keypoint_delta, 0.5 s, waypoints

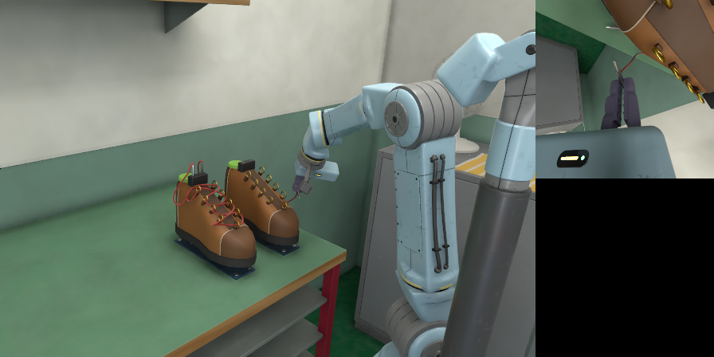R 98 426 1073, -23 90 37, -97 -19 -14, 5. Base. Camera 563, 2 36 93, 100 -5 0

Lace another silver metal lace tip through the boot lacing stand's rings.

R504499477503493516512491528 B500500500
